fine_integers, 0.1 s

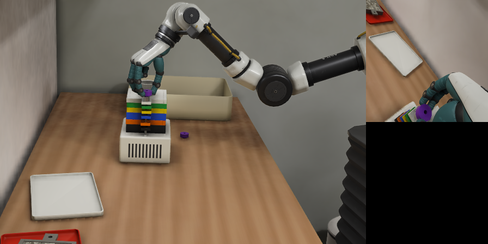R 668 -312 206, 0 0 -100, 96 26 0, 20, tips 15 29 124, 24 63 125, 6 63 125, -9 40 64, -21 39 57. Base. Camera 948 1263 623, -23 -93 -30, -97 22 5
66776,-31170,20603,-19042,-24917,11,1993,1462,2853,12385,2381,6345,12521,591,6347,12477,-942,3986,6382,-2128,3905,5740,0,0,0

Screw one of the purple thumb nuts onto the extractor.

66856,-31123,20617,-24748,-19240,-10,426,1776,4755,11714,2198,5241,12114,605,5480,12103,-942,3986,6082,-2028,4005,5440,-15,-6,-3
